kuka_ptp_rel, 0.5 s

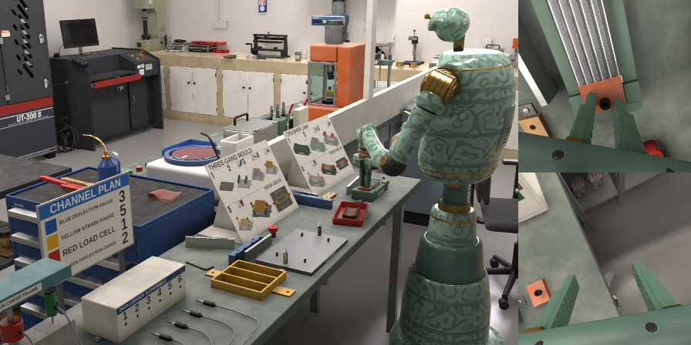R joints 38 79 -77 136 46 -78 -72, 326 -335 944, 42 -9 -90, -22 -98 0, 66. L joints 24 12 -50 100 72 -130 162, 352 67 865, 0 0 -100, -88 47 0, 21. Torso joints 435. Base. Camera -482 2400 1669, 47 -83 -29, -87 -49 -1

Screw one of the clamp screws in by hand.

R: PTP_REL {A1 0.05, A2 -0.07, A3 0.03, A4 -0.10, A5 0.11, A6 0.00, A7 -0.08}
L: PTP_REL {A1 5.98, A2 4.14, A3 -8.02, A4 -0.12, A5 3.36, A6 6.09, A7 -50.00}
L: GRIP(0.0)
